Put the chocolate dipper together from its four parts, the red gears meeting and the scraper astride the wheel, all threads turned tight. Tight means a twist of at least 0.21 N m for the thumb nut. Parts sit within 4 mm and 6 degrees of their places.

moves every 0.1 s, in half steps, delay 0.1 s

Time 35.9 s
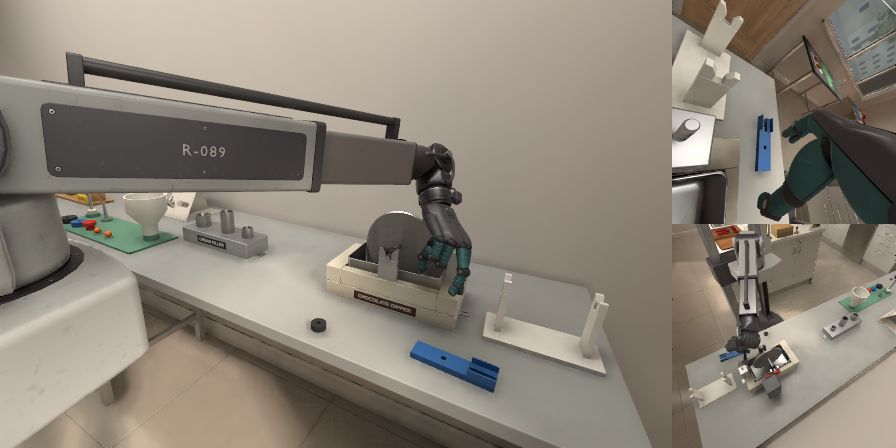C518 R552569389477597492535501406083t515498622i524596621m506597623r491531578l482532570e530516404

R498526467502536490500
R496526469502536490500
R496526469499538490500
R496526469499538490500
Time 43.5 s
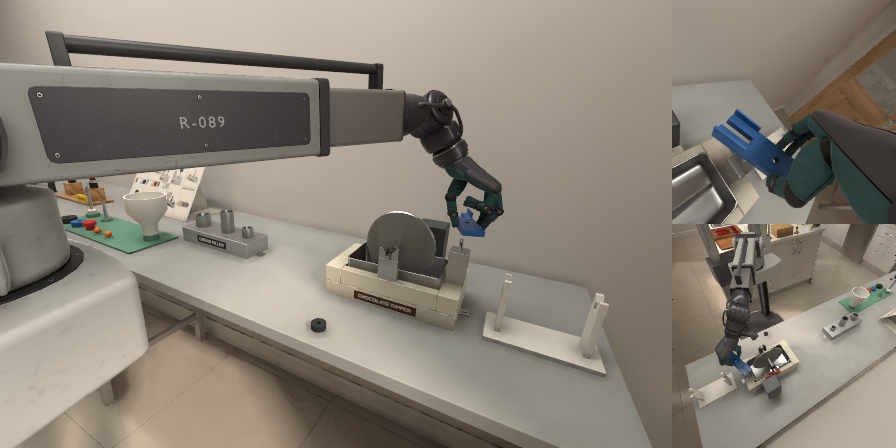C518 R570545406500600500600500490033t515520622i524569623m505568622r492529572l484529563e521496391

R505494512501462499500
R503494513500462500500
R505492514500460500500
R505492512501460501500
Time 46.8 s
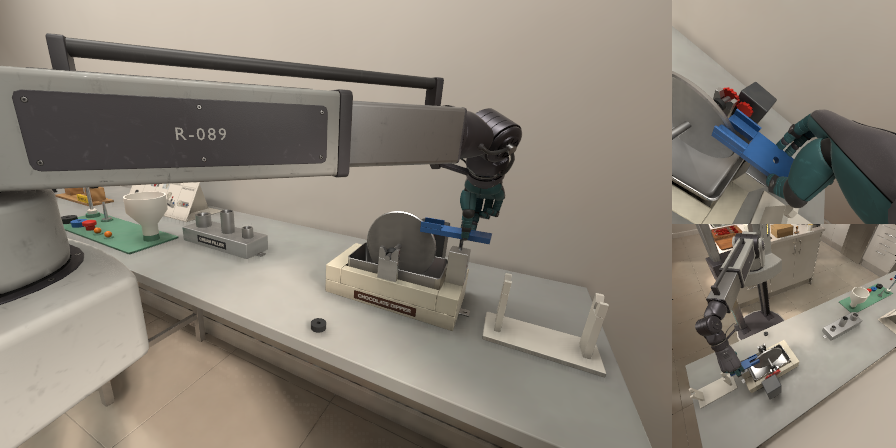C518 R572552413499600501547500588033t515520622i524569623m505568622r492529572l484529563e541502376

hold
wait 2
R500506503499500501500
R501512501
R501520501500500503500
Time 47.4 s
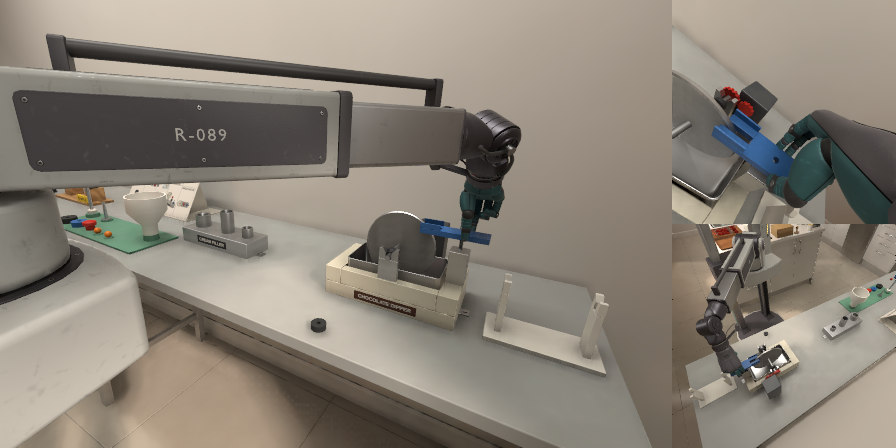C518 R572553413499600501547500588033t515520622i524569623m505568622r492529572l484529563e540503376

R500526500
R499526501500500500500
R499522501
R500516503
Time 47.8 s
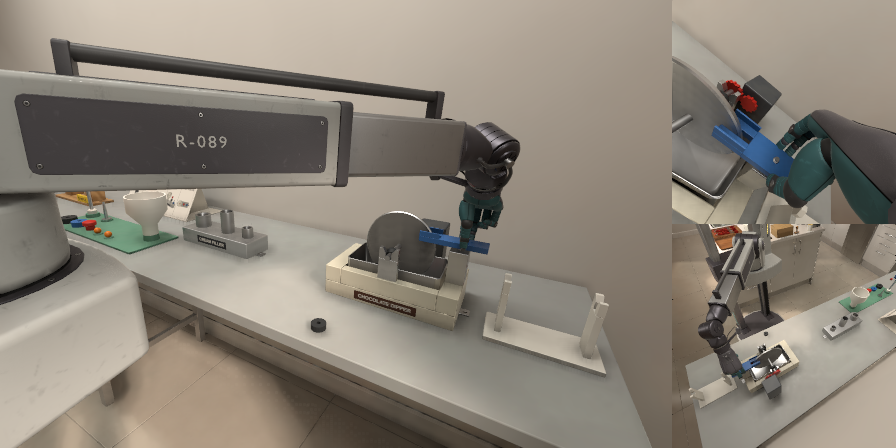C518 R572558413498600501547500588033t515520622i524569623m505568622r492529572l484529563e541507376

R501508501
hold
hold
R500500503
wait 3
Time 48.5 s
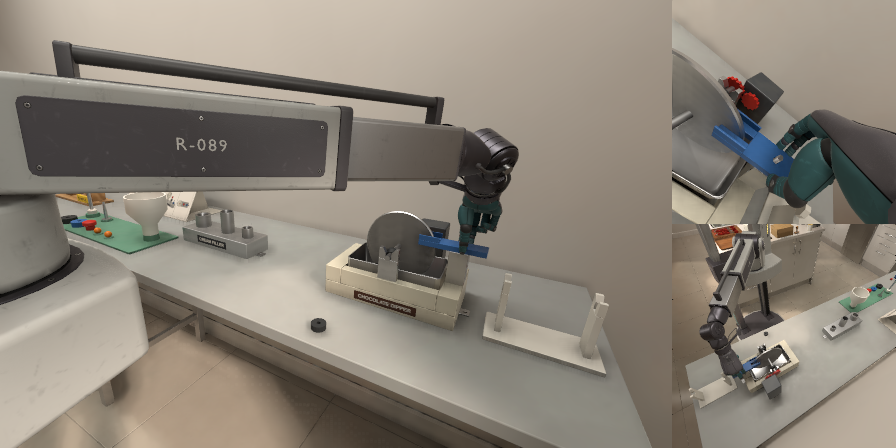C518 R572560413498600501547500588033t515520622i524569623m505568622r492529572l484529563e541509376

Rt502523493i499488497m500488496r500500499l500500501
R500498500t499500500i500499500m500501500r500500501l501500500
Rt500499500i500501500r499500500l501500500
Rr500500499l501500500
R500498503t500501500i500501500m500501500r500500499
Rt500500499i500501500
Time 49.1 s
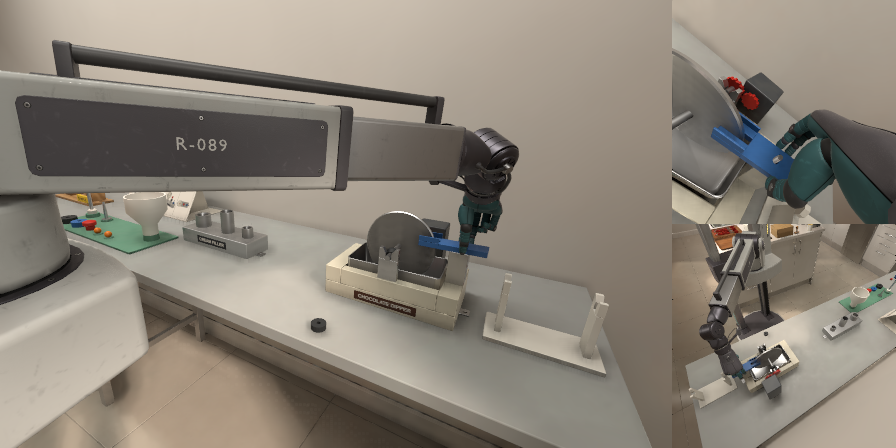C518 R572560413498600501547500588038t515517622i524570623m505570622r492529573l484529563e541509376

R500494503t500497499i500505500m500505500l500500501
R499488501t500495500i500509500m500509500r500501502l499500502
R499482501t500494500i500510500m500510500r500501503l499502505
R501480501t500497501m501507500
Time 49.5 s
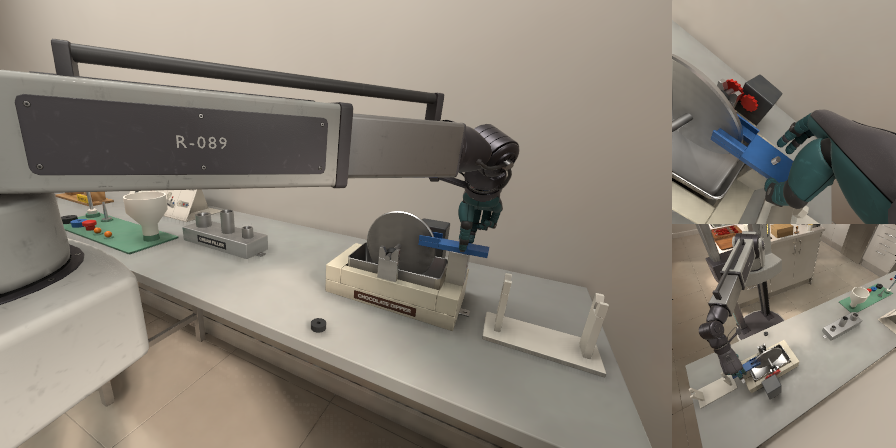C518 R572558413498600501547500588048t515514621i524577623m506577623r492530574l483529564e541507376

R501486501t500500501r499501503
Rl500501502
Rt500501500l500501502
hold
R499498501500498500500t500499499i500502500m500502500l500501502
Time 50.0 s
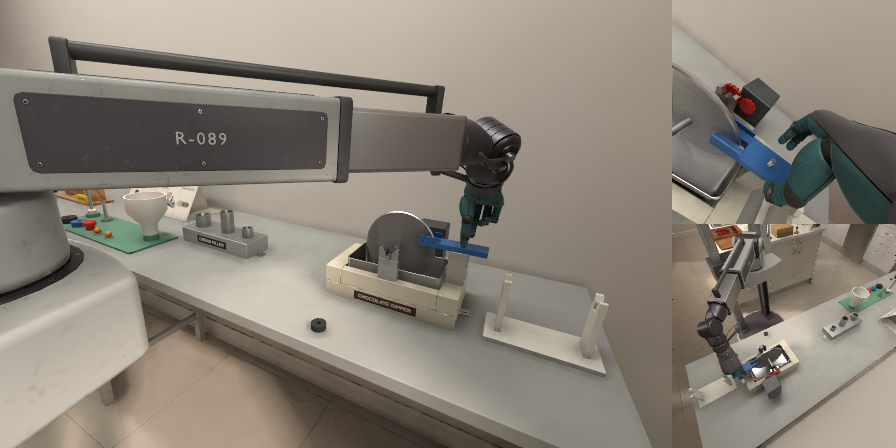C518 R572555413498600501547500588054t515513622i524582623m506582623r491531578l483531568e541505376

R499492501500494500500t500495500i500505500m500505500
R496484498500486500500t500492500i500508500m500508500
R486478493500478500500t500493500i500507499m500508500l500501502
R474476486500470500500
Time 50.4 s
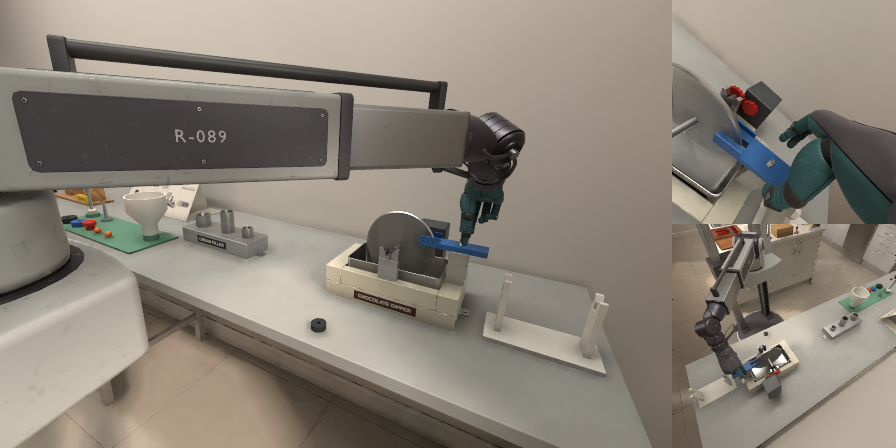C518 R572553413498600500540500592066t515507622i524588623m507588623r491531578l482532569e542504376

R456480475500464500500t500498500
R443484465500462500500
R430490460500462500500
R420498461500462500500
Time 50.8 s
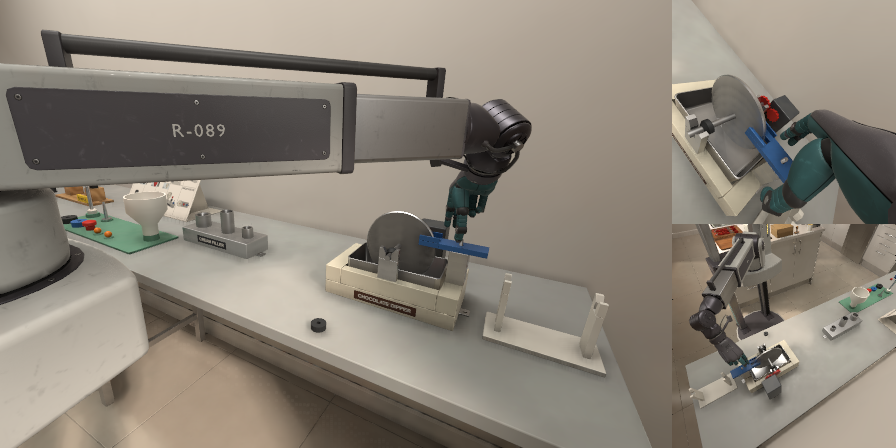C518 R562549407499600500516500599072t515504622i524591623m507591623r491531578l482532570e539500370

R410510462500462500500
R407520464500462500500
R405532471500462500500
R405540477500462500500
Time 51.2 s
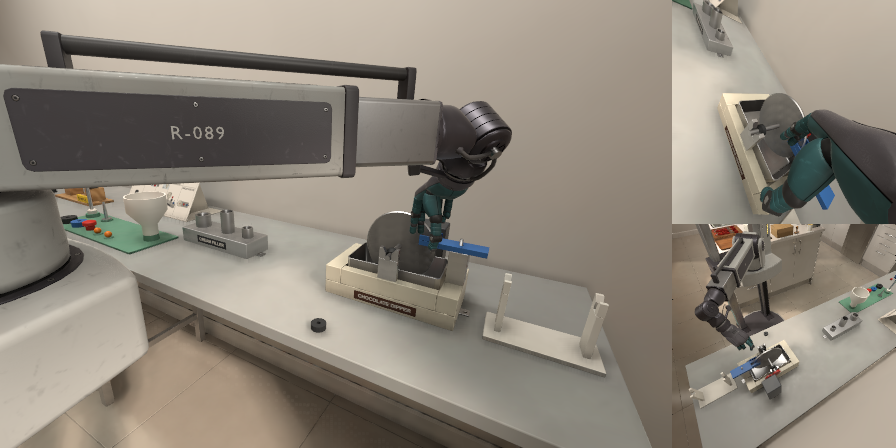C518 R543551399500600500488500599072t515504622i524591623m507591623r491531578l482532570e528501363

R409546482499462501500
R413550486499462501500
R417552491499462501500
R420552491499462501500
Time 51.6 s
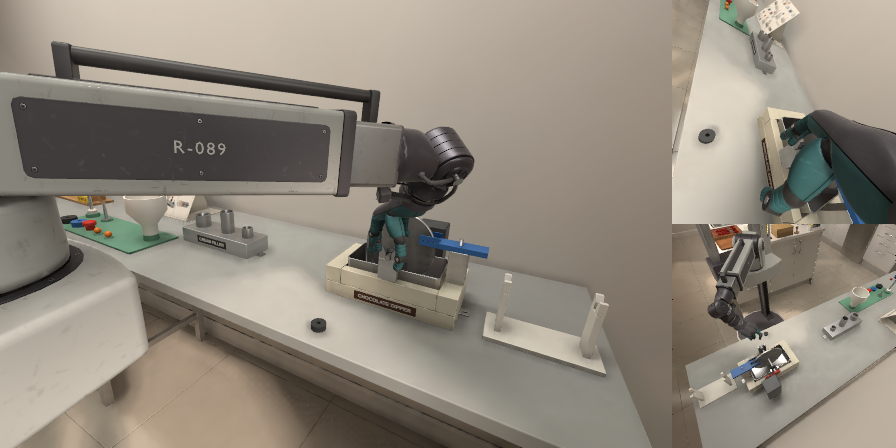C518 R524561395501600500461500592072t515504622i524591623m507591623r491531578l482532570e516509360

R425552491499462501500
R428552494500460500500
R432552496500460500500
R438550496499462501500
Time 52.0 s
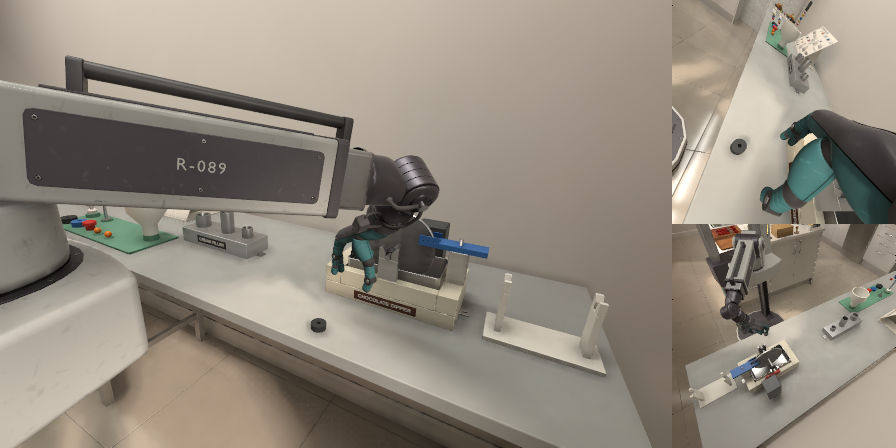C518 R508572393501600501437500577072t515504622i524591623m507591623r491531578l482532570e507517362

R445548495499464501500
R454548496500464500500
R466542498501468501500
R479534500500476503500
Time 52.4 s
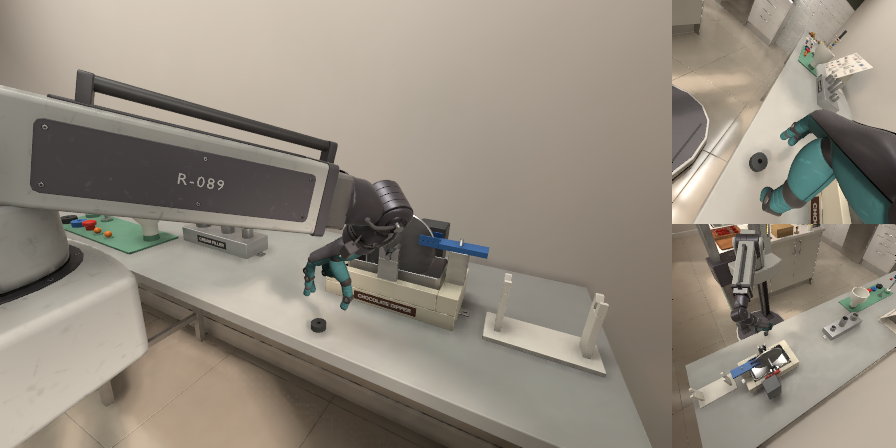C518 R497583391501600501418501558072t515504622i524591623m507591623r491531578l482532570e501526365

R490530501499484501500
R496526501500490500500
R500516503
R501506501
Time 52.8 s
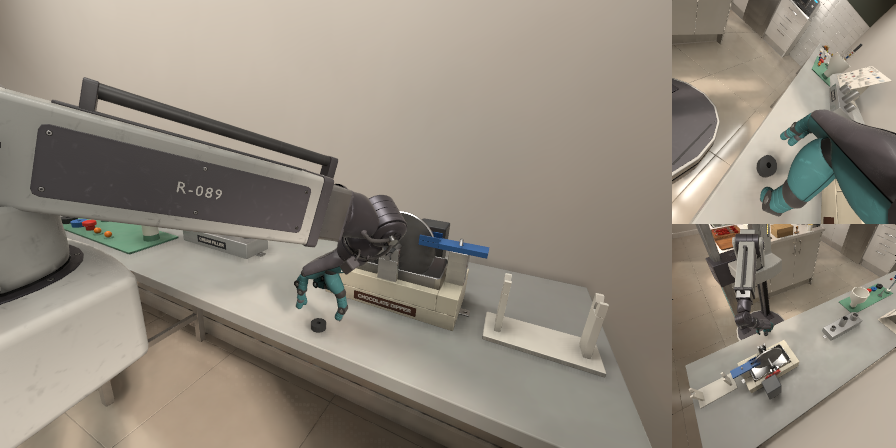C518 R495589391501600501412500548072t515504622i524591623m507591623r491531578l482532570e500531368

hold
hold
R501508501t500502500i500498500m500498500
R500518500499500499500t500505500i499495500m500494500
R500522500t500509500i500492500m500491500
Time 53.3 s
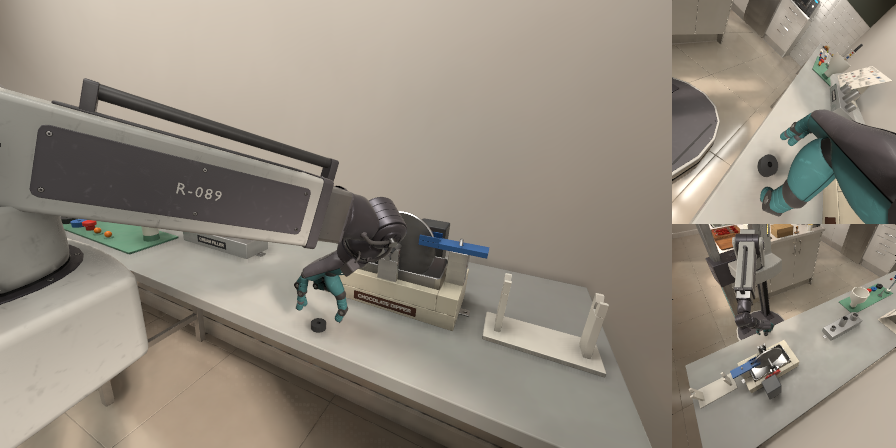C518 R495590391501600501413500549071t515505622i524590623m507591623r491531578l482532570e500532368

R500522500t500511500i500490500m500489500
R500522500i500489500m500489500
R501520501t500506500i500489500m500489500
R501514501t500504500i500489500m500489500
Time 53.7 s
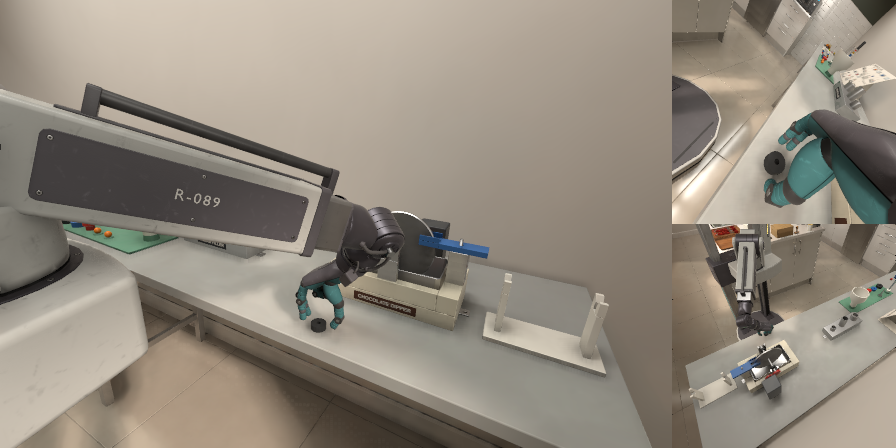C518 R495594391501600500413501548049t515515622i524579623m506579623r491531578l482532570e500536368

R501510501t500505500i500489500m500489500
Rt500506500i500490500m500490500
Rt500507500i500496500m500495500
Rt500508500i500496500m500496500
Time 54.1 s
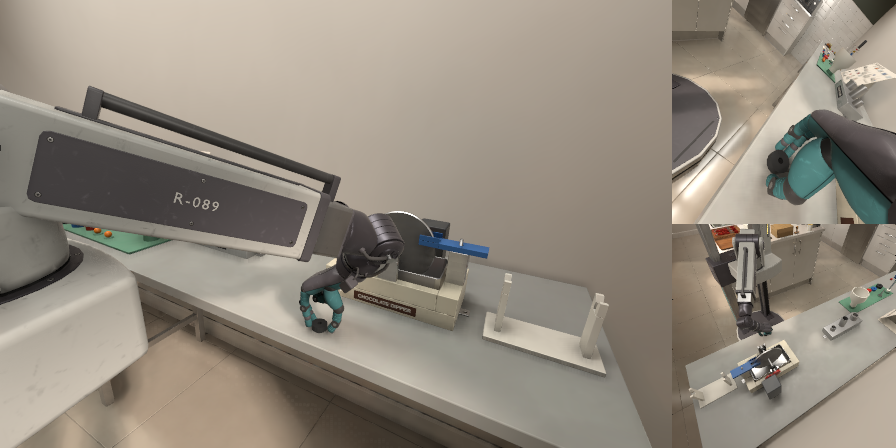C518 R495597391501600500413501549030t515521622i524566623m506566623r491531578l482532570e500538368

Rt500503499i499498500m500499500
Rt501508497i499494499m499495498r500499497l501500498
Rt501515495i498491498m499491496r501499496l501499496
Rt502518494i499490497m499490496
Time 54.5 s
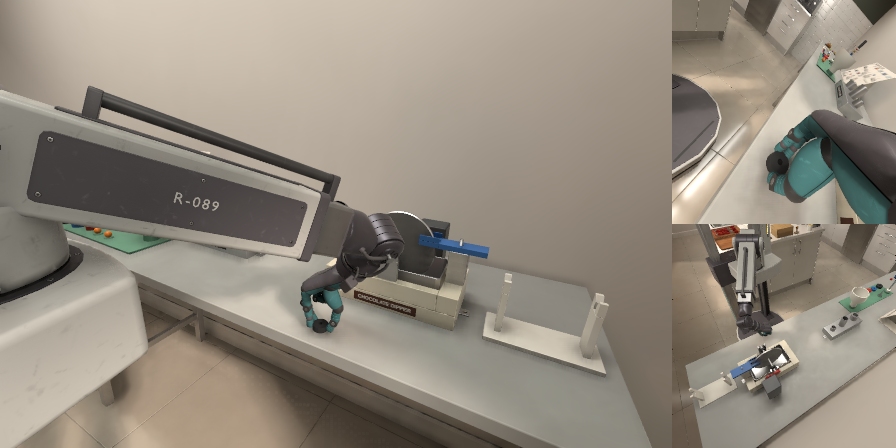C518 R495597391501600500413501548025t515524622i524564623m506564623r491531578l482532570e500538368

Rt502519494i499489497m500490496r500499496l501499496
R501496501m500491497r500499496l501500496
R507476502499506501500t501518495r500499496
R517452504499514501500r500499496l501500496
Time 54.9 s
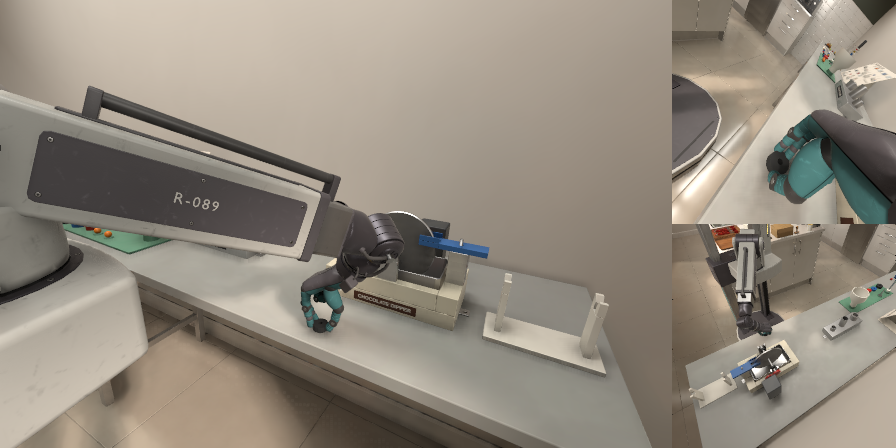C518 R495596391501600500413501548023t515525622i524563623m506562622r492530573l483531564e500538368

R538432507500526500500r500499496l501500496
R557422511500534500500t502520494m500490496r500499496
R573420513500538500500t502521493i498488497r500499496l500500497
R581422516501538499500r500500496
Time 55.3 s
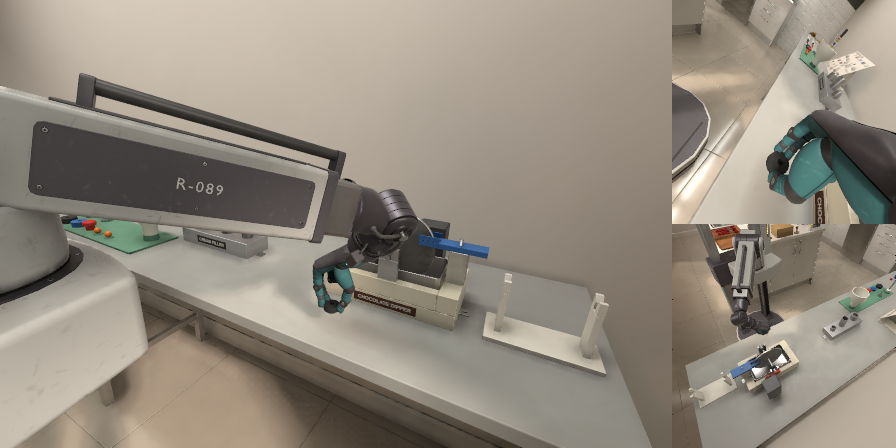C518 R502583392501600500422501562023t515525622i524563623m506562623r492529569l484531559e505527366

R584424519503536497500r500500496l500500498
R585428521503536497500
R588432524501536499500
R590434527503538497500r500500497
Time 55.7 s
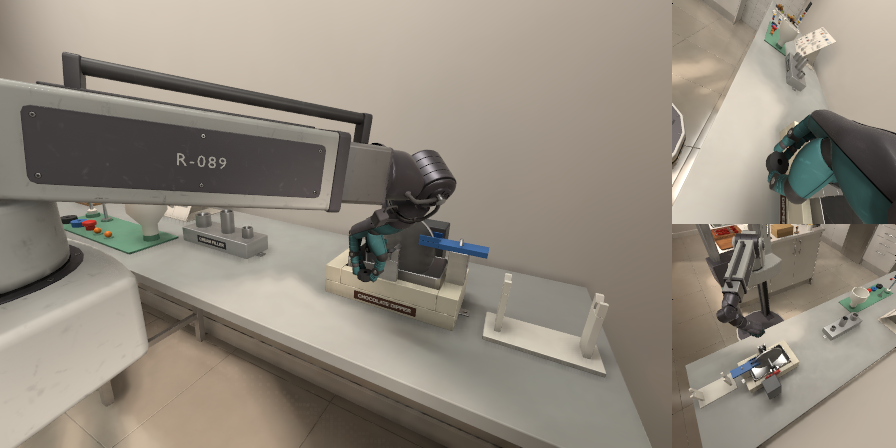C518 R519567395502600501441500581023t515525622i525563623m507562623r492528565l483531557e515514364

R593440530503538497500
R594448531503536497500
R600458535501534499500
R604468539500536500500
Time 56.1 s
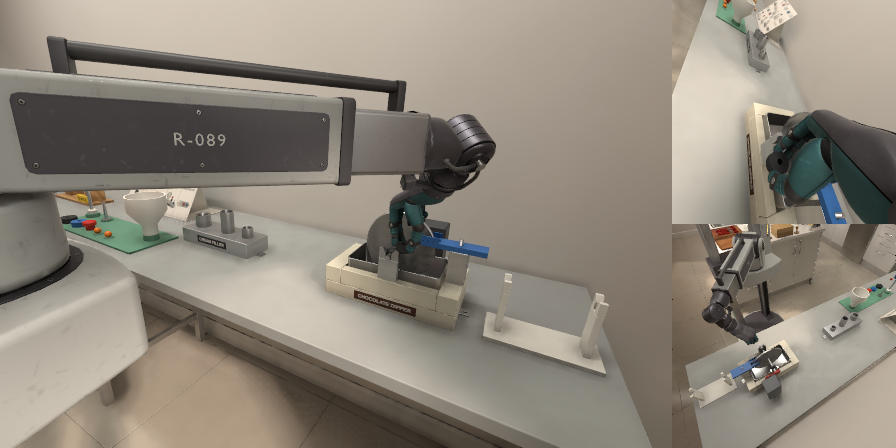C518 R538554401503600502465499594023t515525622i525563623m507562623r492528564l483531556e527504366

R605478541500536503500
R604486542500536503500
R591496537499534501500
R572506530499530501500
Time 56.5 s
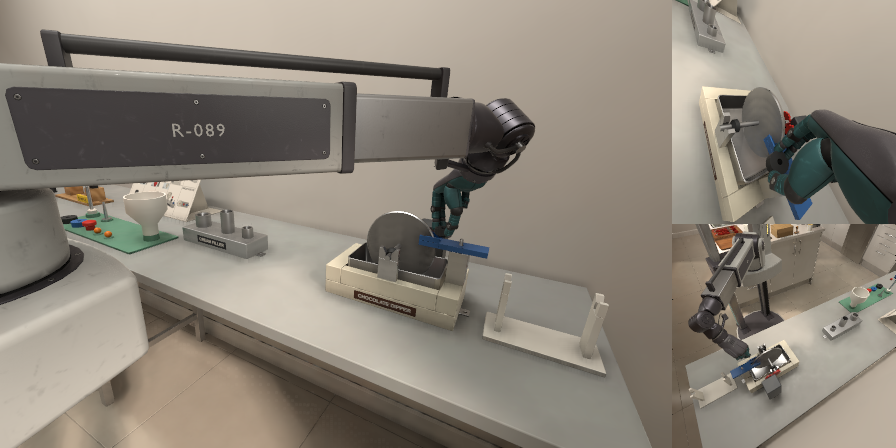C518 R560548409501600501490499599023t515525622i525563623m507562623r492528564l483531556e543500371

R546512518499524501500
R523514511500516500500
R508510506499508499500
R500506503499504499500
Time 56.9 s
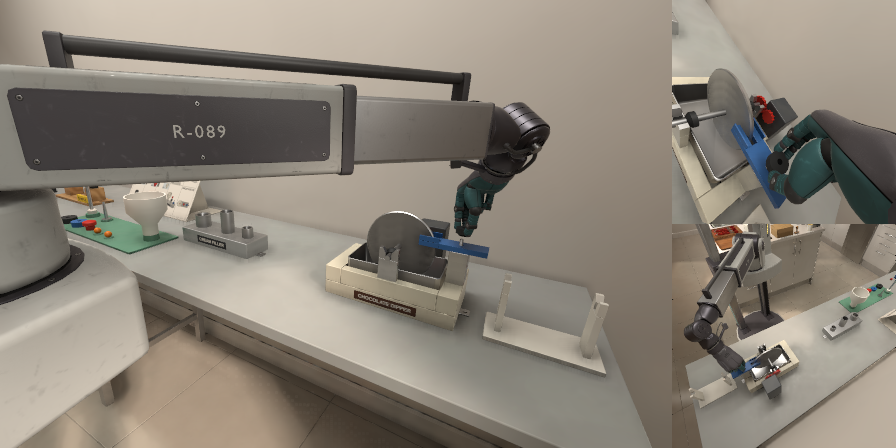C518 R570550413499600500506500600023t515525622i525563623m507562623r492528564l483531556e550501375

R499502501
Rt503521494i497488497m499489496
hold
R500502506
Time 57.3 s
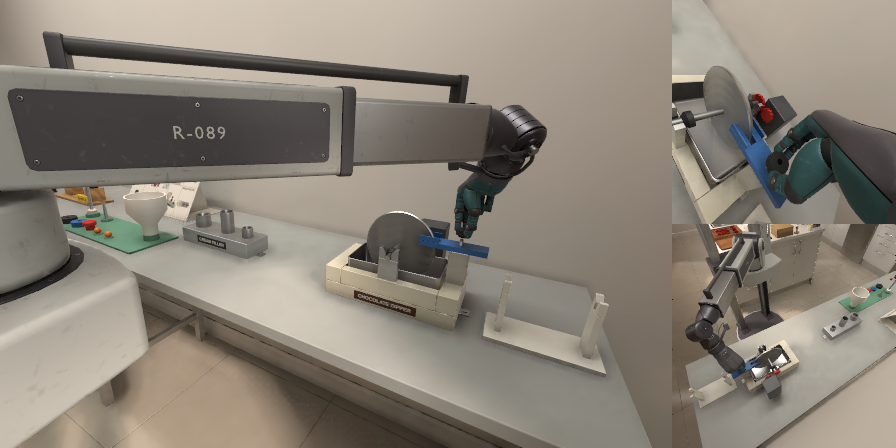C518 R571551413500600500509500600023t515525622i524563623m507562623r492528564l483531556e549501375

R501504510
R499506508
R498510504
R499512501
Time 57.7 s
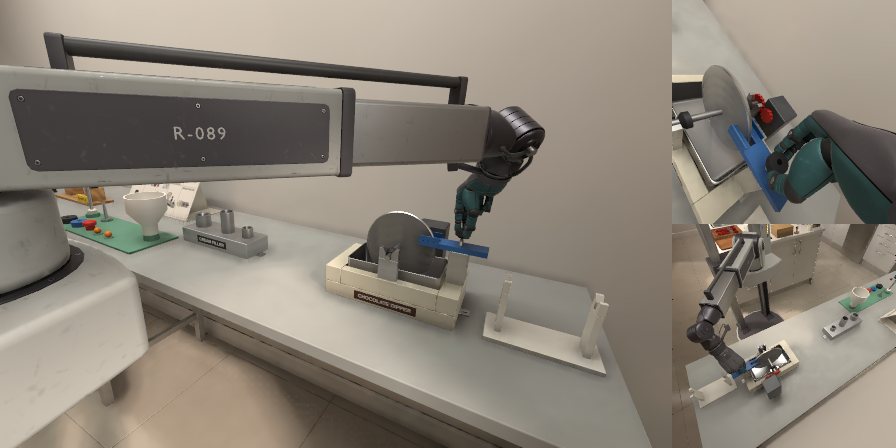C518 R571551414500600500509500600023t516524622i524563623m506561623r492528564l483531556e549502376

R501512501
R501512501
R500512500
R499510501
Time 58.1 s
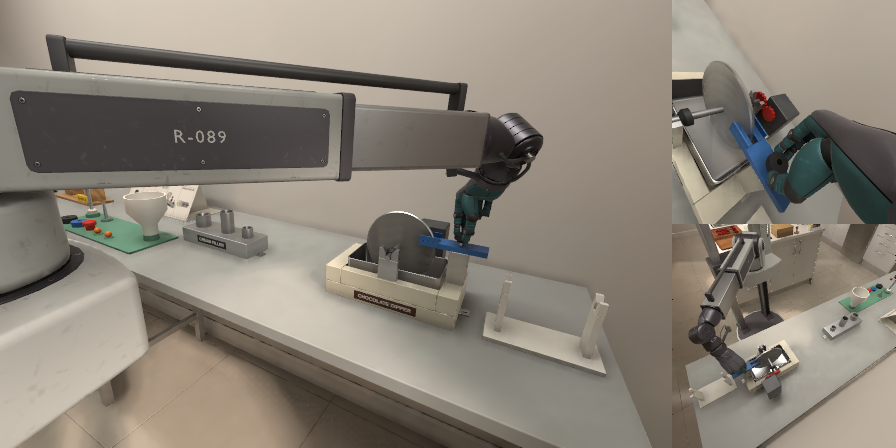C518 R571554414500600500509500600023t516524622i524563623m506561623r492528564l483531556e549504376

R500512503
R500500503
hold
hold
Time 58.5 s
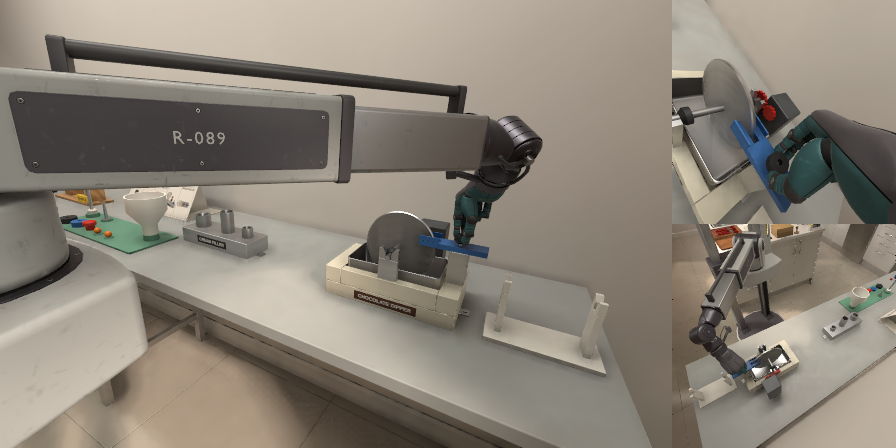C518 R571555414500600500509500600023t516524622i523562623m506561623r492528564l483531556e549505376

Rt501522493m499491496
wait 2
R501502501500544500500
R501502501500590500500
R499502501500612500500
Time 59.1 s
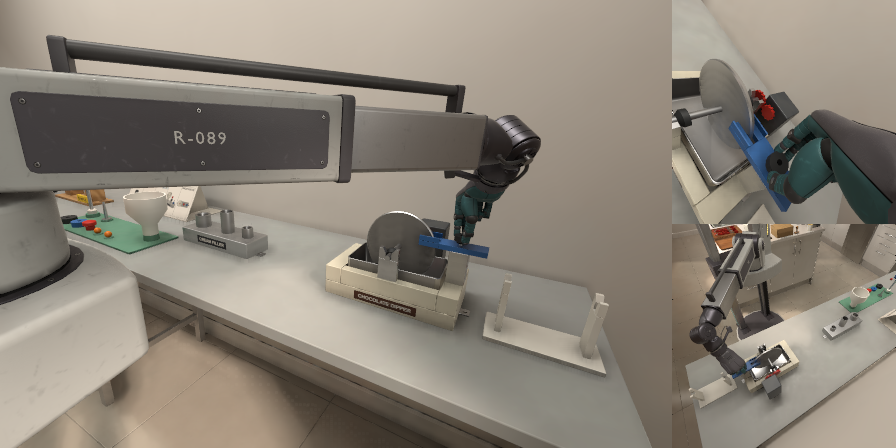C518 R571555414500600500520500598023t515524622i523562623m506561622r492528564l483531556e546505376

R499502501499606499500
R498500504500568497500
R498500504500526497500
hold
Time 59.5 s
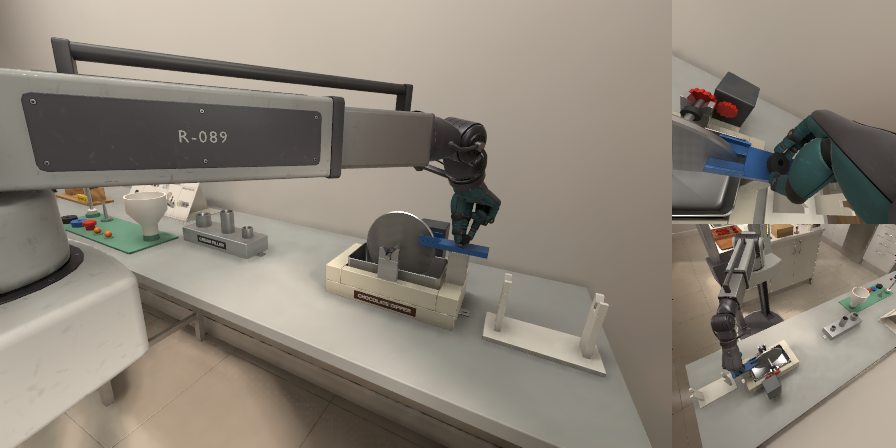C518 R571555414500600501577500563023t513524622i523562623m506562623r492528564l483531556e530505381

hold
R498502504500516500500t504516496i499492498m500492497
R498502504500530500500t501506499i500497500m500497499r500500499
R498500504500536500500t500499500i500501500m500501500r500499500
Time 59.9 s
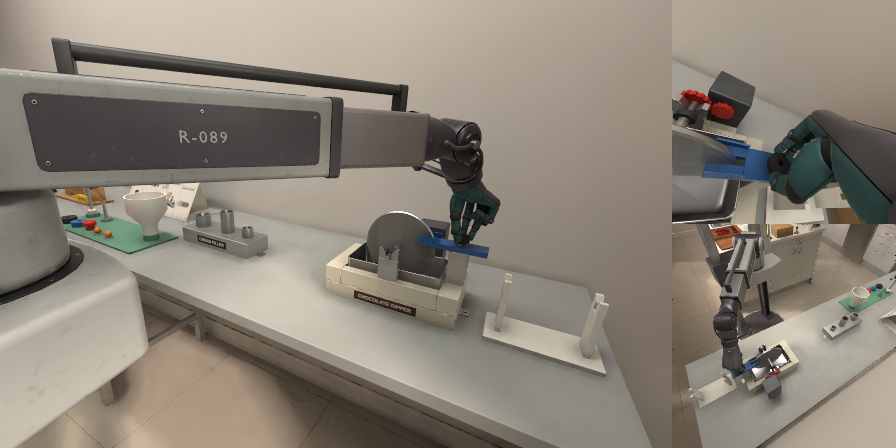C518 R571555414500600501581499558023t513524622i523562623m506562623r492528564l483531556e529505382

R498502504500538500500r499500500
R499502501499538499500i500501500r500500499
R499500501499536499500t502500500i500501500m500501500r500500499
R499500499500524500500t501497500i500504500m500502500
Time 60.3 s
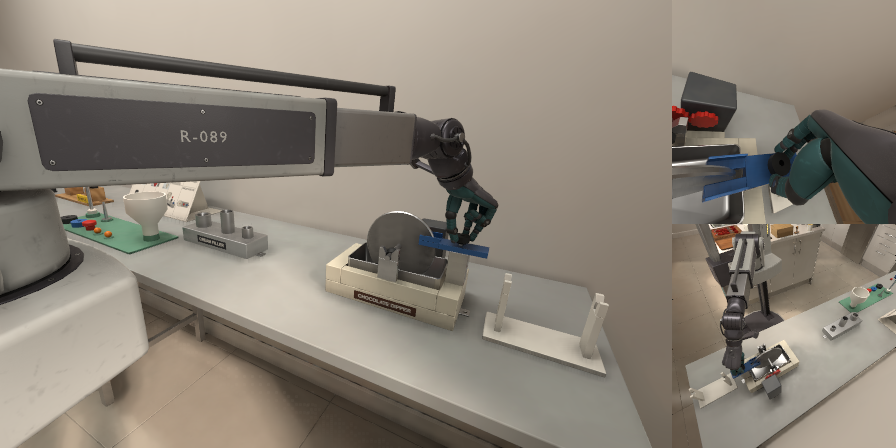C518 R571555414501600501594499535027t512522622i524563623m506565623r492528565l483531556e524505387

R500502497t501495500i500509500m500508499r500500503l500499504
R503502497t502493500i500512500m500513499r500501506l500500505
R508500503t502496500m500510499r500501506l499501510
R513500512500494500500t502500500m501504500r499503507l500501506
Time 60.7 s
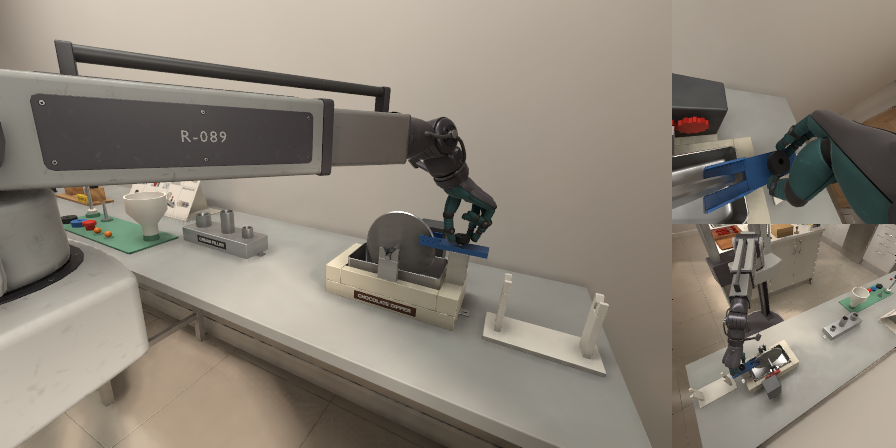C518 R571555413501600501597499525039t513518622i524571623m506572623r492528568l483530559e524505389

R517500522500490500500t501502500i500501500r499502506l500500506
R519500528499488501500r499502505l500500505
R519500528500488500500t501505500l500501505
R525502523499488499500t501509499r500501502l500501502
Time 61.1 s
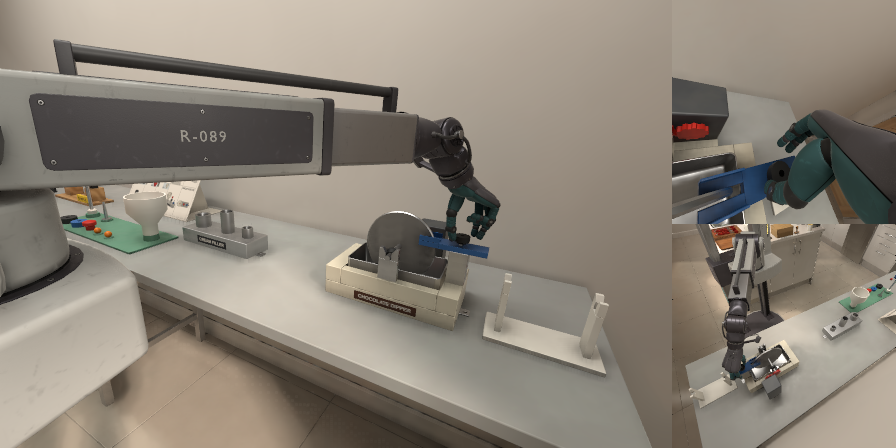C518 R574555417500600500595499531049t514512623i524576623m507576623r491531576l483531567e527505391

R529502515499488499500t499511498l500501502
R531502505500488500500t497513498l500501502
R529500493501486499500t495511498
R521500481501486499500t493508499
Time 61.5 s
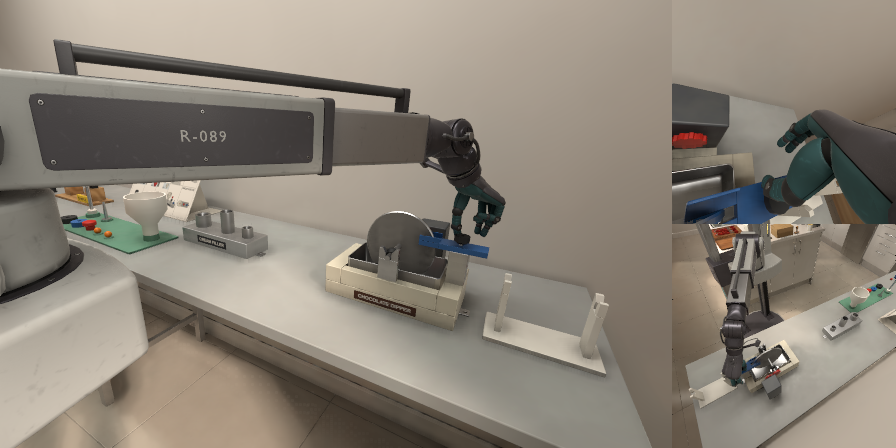C518 R579555421501600500592499538044t520518622i524576623m507576623r491532578l482532569e533505393

R511500477500488500500t493503499
R500500476500488500500t495499500
R490500480500488500500t497497501
R481502485500488500500t499495501
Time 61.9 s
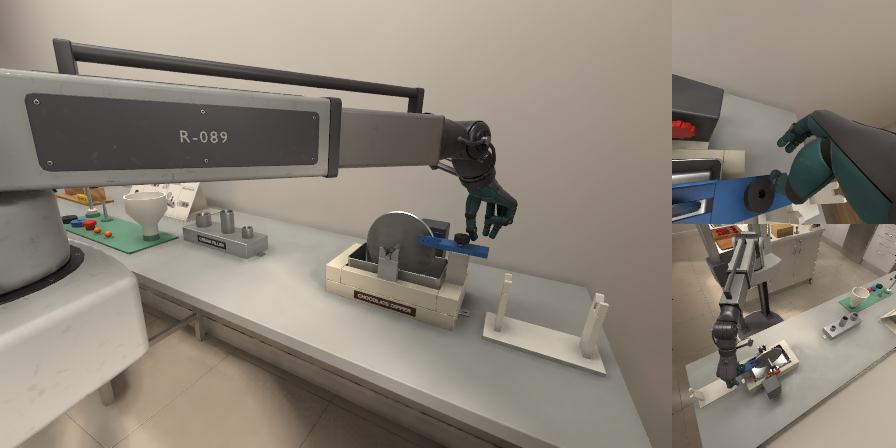C518 R581555416501600500589499547035t513526620i524576623m507576623r491532578l482532570e536505387

R474502491500488500500t502494501
R470502502500488500500t504492502
R470502511500488500500t505491502
R475500522500488500500t508491502
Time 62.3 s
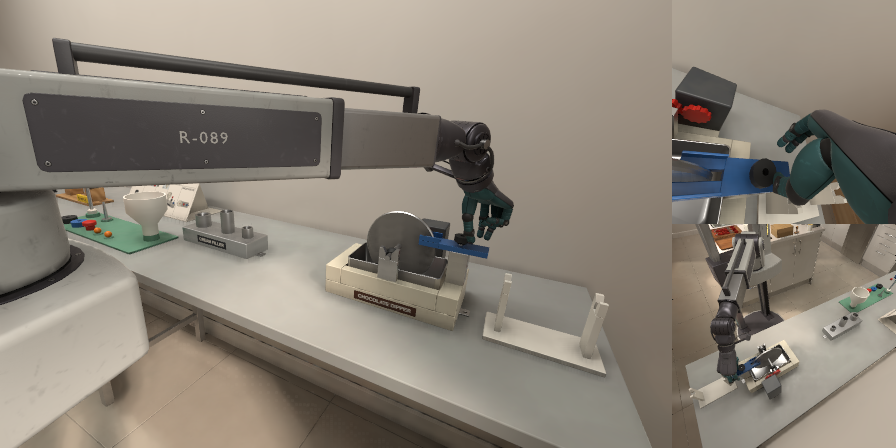C518 R577555414501600500584499554037t509524621i524576623m507576623r491532578l482532570e533505383

R481502533500488500500t512494501
R491502538500488500500t514500501
R502502538501488501500t515506500
R516502534501490501500t511510498
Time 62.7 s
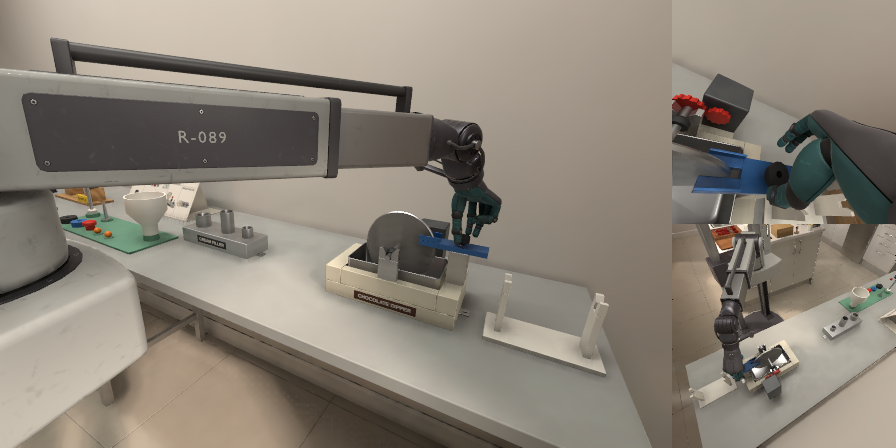C518 R573555418501600500578499562053t512509623i524576623m507576623r491532578l482532570e531505385

R524500521500490500500t504511498
R526500509500488500500t500509498
R526500499500488500500t497505499
R521500487500488500500
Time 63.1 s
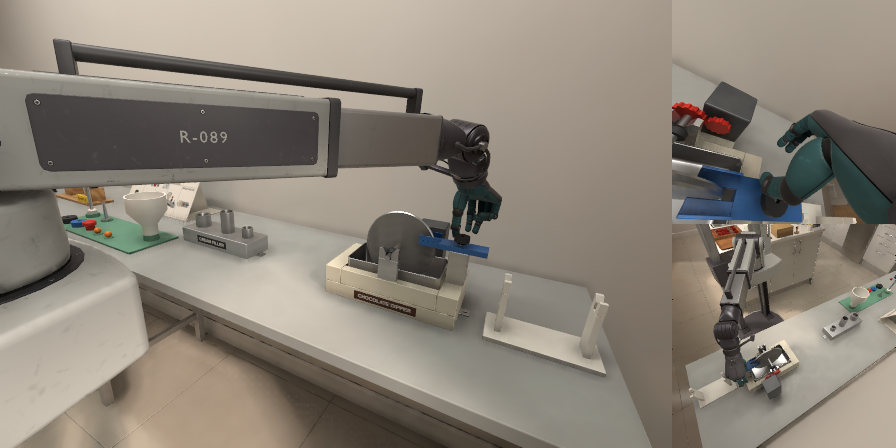C518 R577555423501600500573499568042t525519621i524576623m507576623r491532578l482532570e537505388

R514500480500488500500t493501501
R504502475500488500500t492498501
R494502476500486500500t490494502
R481502479500486500500t490490502
